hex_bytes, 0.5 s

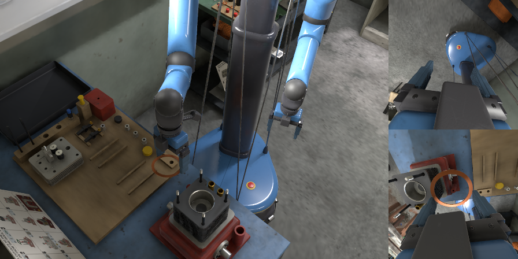R -47 988 679, 2 99 -13, -73 10 68, 90. L 365 1195 963, 0 100 0, -94 0 35, 94. Base. Camera 2040, 2 78 63, 100 -2 0

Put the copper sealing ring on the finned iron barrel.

8062776D67DD77E80C1B1800800800800800800000800800800
